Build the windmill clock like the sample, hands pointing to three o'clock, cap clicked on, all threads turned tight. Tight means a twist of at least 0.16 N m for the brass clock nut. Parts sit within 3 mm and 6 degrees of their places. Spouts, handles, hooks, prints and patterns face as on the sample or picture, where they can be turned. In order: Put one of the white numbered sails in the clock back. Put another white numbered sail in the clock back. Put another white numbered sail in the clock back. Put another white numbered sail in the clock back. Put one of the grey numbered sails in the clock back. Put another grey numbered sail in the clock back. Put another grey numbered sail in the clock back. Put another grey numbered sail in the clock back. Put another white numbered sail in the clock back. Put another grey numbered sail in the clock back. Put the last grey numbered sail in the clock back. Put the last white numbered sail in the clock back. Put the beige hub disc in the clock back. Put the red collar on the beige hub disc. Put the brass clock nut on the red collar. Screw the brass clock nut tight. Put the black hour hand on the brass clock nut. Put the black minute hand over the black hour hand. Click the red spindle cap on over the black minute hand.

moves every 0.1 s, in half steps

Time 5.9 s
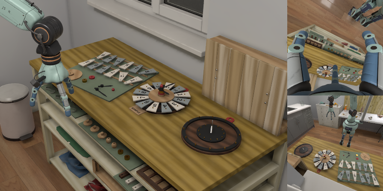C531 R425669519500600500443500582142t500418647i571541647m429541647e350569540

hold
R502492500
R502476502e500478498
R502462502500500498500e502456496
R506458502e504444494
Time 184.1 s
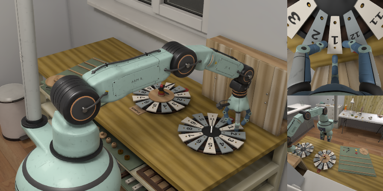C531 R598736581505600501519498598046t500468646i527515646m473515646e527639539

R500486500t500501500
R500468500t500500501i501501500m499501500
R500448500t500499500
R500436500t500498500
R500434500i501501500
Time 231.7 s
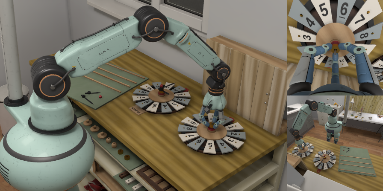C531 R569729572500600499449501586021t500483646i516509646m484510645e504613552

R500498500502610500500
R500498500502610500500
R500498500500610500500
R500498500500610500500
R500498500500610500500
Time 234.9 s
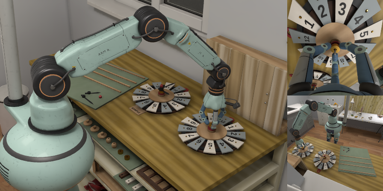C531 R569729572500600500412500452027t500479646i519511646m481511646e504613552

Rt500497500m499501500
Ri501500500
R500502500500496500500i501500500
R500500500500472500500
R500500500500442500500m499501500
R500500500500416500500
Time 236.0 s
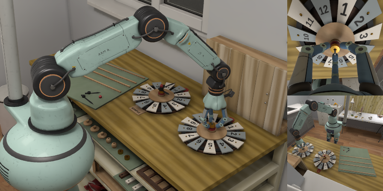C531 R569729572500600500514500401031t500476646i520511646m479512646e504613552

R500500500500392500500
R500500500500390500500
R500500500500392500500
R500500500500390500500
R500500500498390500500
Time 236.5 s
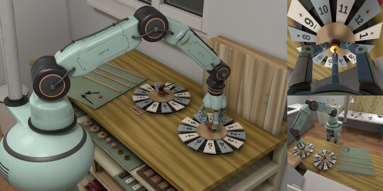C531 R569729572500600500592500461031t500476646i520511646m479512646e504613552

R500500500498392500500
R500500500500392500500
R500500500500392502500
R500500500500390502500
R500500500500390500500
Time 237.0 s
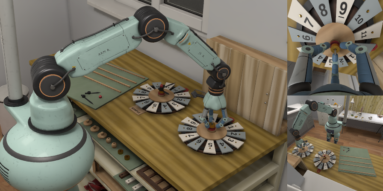C531 R569729572500600500581500559031t500476646i520511646m479512646e504613552

R500500500500390500500
R500500500500390500500
R500500500500390500500
R500500500498390500500
R500500500498392500500
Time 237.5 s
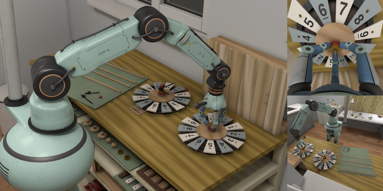C531 R569729572500600500491500600031t500476646i520511646m479512646e504613552

R500502500500392500500
R500500500500390500500
R500500500500388500500
R500500500500390500500
R500500500500394500500
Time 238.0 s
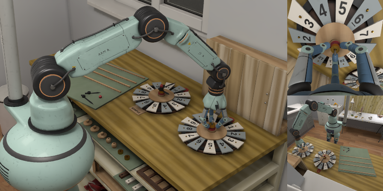C531 R569729572500600500410500543031t500476646i520511646m479512646e504613552

R500500500500408500500
R500500500500428500500
R500500500500458500500
hold
hold
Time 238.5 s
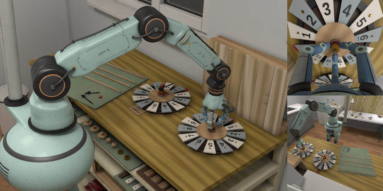C531 R569729572500600500401500490031t500476646i520511646m479512646e504613552

hold
Rt500505500i496498500m503498500
R500502500
Ri496498500
Rt500503500m503498500
Rt500502499i498499499m501499500
Rt500505498i494496497m505497498
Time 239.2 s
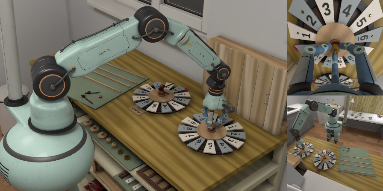C531 R569729572500600500400500490024t500481647i517510647m482510646e504613552

R500500500500516500500t500504498m504498498
R500500500500542500500t500505498i494496497m505497497
R500500500500570500500t500505498i493496497m506497497
R500500500500594500500
R500500500500606500500t500506498i492497497m505496498
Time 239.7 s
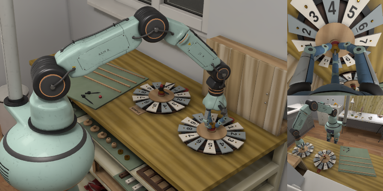C531 R569729572500600500408500538022t500482646i517508646m484511645e504613552

R500500500500610500500t500506497i491497496m506494497
R500500500500610500500t500507497i489496495m507494496
R500500500500608500500m507493496
R500500500500608500500
R500500500500610500500t500507497
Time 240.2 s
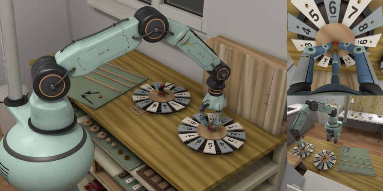C531 R569729572500600500485500599021t500482646i516509646m484510645e504613552

R500500500500610500500
R500500500500608500500
R500500500500610498500
R500500500500612498500
R500498500502608500500
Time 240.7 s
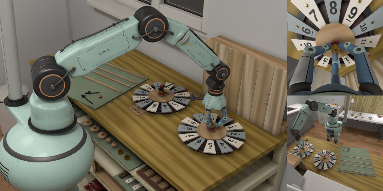C531 R569729572500600499577500563021t500482646i516509646m484510645e504613552

R500500500502610500500
R500500500500610500500
R500498500500610500500
R500500500500610500500
R500500498500608500500
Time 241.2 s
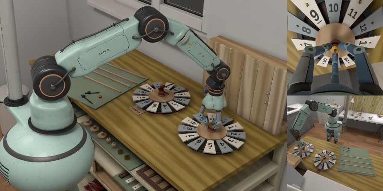C531 R569729572500600500594500466021t500482646i516509646m484510645e504613552

R500500498500610500500
R500500498500610500500
R500500498500610498500
R500500500500610498500
R500500500500608500500
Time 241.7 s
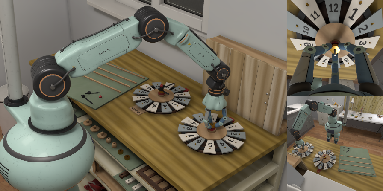C531 R569729572500600500519500402021t500482646i516509646m483509645e504613552

R500500500500608500500
R498498498500610500500
R498498500500608500500
R500500500500602500500
R500500500500584500500
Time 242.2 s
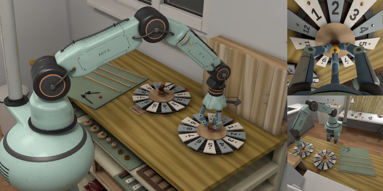C531 R569729572500600500427500431021t500482646i516509646m483509645e504613552

R498500500500556500500
R500500500500526500500t500506497i492497496m506495497
Rt500505498i493498497m504496498
hold
hold
Rt500503499i497499499m502498499
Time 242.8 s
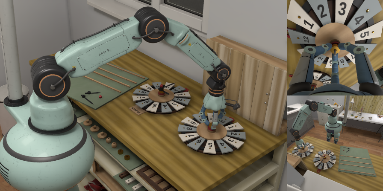C531 R569729572500600500412500452023t500481646i517509646m483510646e504614552

Rt500501500i500499500m501500500
Rt500498500i502501500m498501500
Rt500497500i502501500m497501500
Rm498501500
Ri501501500
Rt500498500i501501500
Ri502501500
R500498500500484500500t500498500i502501500m499501500
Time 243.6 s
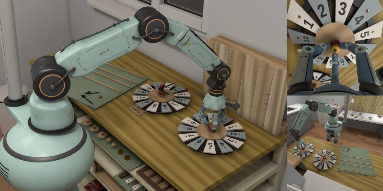C531 R569729572500600500412500452028t500477646i519511646m481511646e504613552

R500498500500458500500
R498500500500430500500
R498500500500406500500
R500500500500396500500
R502500500500392500500
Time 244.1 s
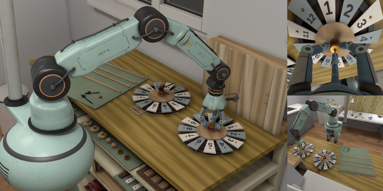C531 R569729572500600500473500404031t500476646i520511646m480512646e504613552

R500500500500390500500
R500500500500390500500
R500500500500392500500
R500500500500390500500
R500500500500390500500
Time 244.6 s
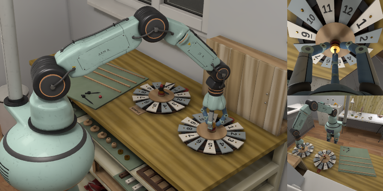C531 R569729572500600500569500427031t500476646i520511646m480512646e504613552

R500500500500390500500
R500500500500390500500
R500500500500390500500
R500500500500390500500
R500500500498390500500
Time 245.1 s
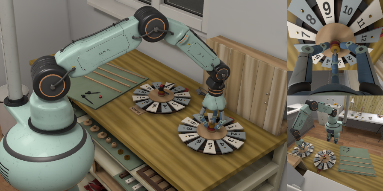C531 R569729572500600500598500522031t500476646i520511646m480512646e504613552

R500500500498392500500
R500500500500390502500
R500500500500390502500
R500500500500390500500
R500500500500392500500
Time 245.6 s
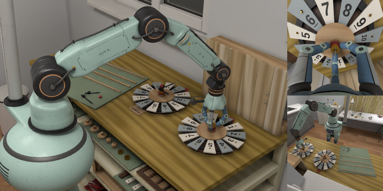C531 R569729572500600500532500595031t500476646i520511646m480512646e504613552

R500500500500390500500
R500500500500390500500
R500500500500390500500
R500500500500390500500
R500500500500392500500
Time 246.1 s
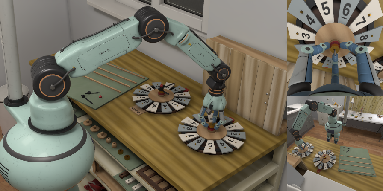C531 R569729572499600500435500576031t500476646i520511646m480512646e504613552

R500500500500392498500
R500500500500390498500
R500500500498398500500
R500500500498416500500
R500500500500444500500
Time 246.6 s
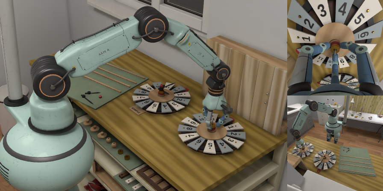C531 R569729572500600499400500497031t500476646i520511646m480512646e504613552

R500500500500474500500
hold
R500500500
hold
Rt500504500i496498500m503498500
hold
Rt500504500
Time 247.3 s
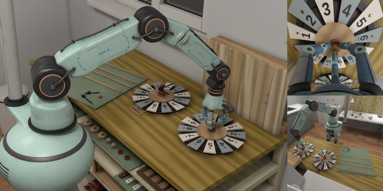C531 R569729572500600499400500490025t500479646i518510646m482511646e504613552

Rt500503500i497499500m503498500
Rt500502499i497499499m502499499
Rt500505498i493496497m506496497
Rt500508496i490494494m510494495
Ri490494495
R500500500500516500500m509495496
R500500500500542500500i492495496
R500500500500570500500
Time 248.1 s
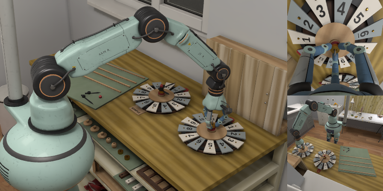C531 R569729572500600499401500512021t500481646i516508646m484510645e504613552

R500500500500594500500i491496496
R500500500500606500500
R500500500500610500500
R500500500500610500500
R500500500500608498500
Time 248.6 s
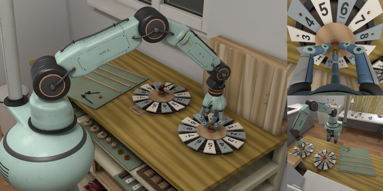C531 R569730572500600499456500590021t500482646i516508646m484510645e504613552

R500500500500608498500
R500500500502610500500m507493496
R500500500502610500500
R500500500500610500500
R500500500500608500500
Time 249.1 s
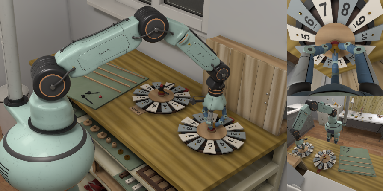C531 R569730572500600500555500584021t500481646i516509646m484510645e504613552

R500500500500610500500
R500500500500610500500
R500500500500610500500
R500500500502608500500
R500500500502608500500
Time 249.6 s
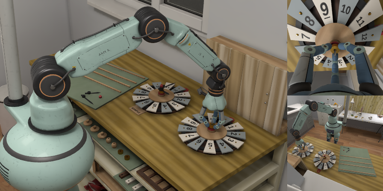C531 R569730572500600500600500496021t500482646i516509646m484510645e504613552

R500500500500610500500
R500500500500610500500
R500500500500610500500
R500500500500610500500
R500500500500608500500
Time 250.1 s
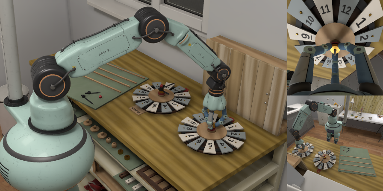C531 R569730572500600500548500412021t500482646i516509646m484510645e504614552

R500500500500610500500
R500500500500610500500
R500500500500610498500
R500500500500610498500
R500500500500610500500i490497496
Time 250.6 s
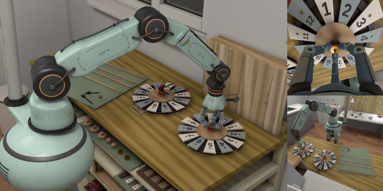C531 R569730572500600500449500414021t500482646i516509646m484510645e504613552

R500500500500600500500
R500500500500582500500
R500500500500556500500
R500500500500526500500
hold
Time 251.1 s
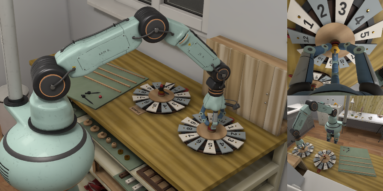C531 R569730572500600500412500452021t500482646i516509646m484509645e504613552

hold
R500500500500500500500t500505498i493497497m506495497
Rt500502499i498499499m502498499
Rt500499500i501501500m499501500
Rt500497500i502501500m498501500
hold
Ri501501500
R500500500500496500500
R500498500500472500500t500499500i502501500m499500500
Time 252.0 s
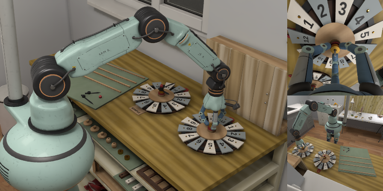C531 R569730572500600500412500452027t500478646i518510646m482511646e504613552

R500498500500442500500m499501501
R500500500500416500500t500498501i502501501m498501501
R500500500500400500500
R500500500500392500500
R500500500500390500500
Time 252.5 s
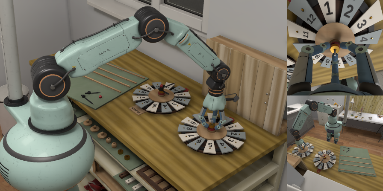C531 R569729572500600500463500407031t500476647i520512647m480511646e504613552

R500500500500392500500
R500500500500392500500
R500500500500390500500
R500500500500390500500
R500500500498390500500
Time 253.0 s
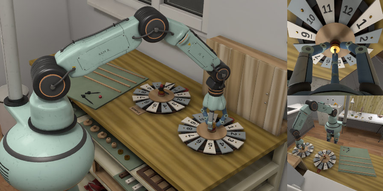C531 R569730572500600500569500427031t500476647i521512647m480512647e504613552

R500500500498390500500
R500500500500390500500
R500500500500390502500
R500500500500392502500
R500500500500390500500
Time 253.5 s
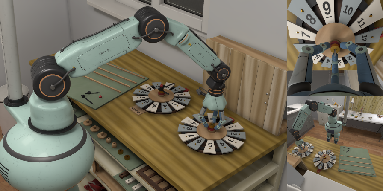C531 R569729572500600500599500512031t500476647i521512647m480512647e504613552

R500500500500392500500
R500500500500390500500
R500500500500392500500
R500500500500392500500
R500500500498390500500
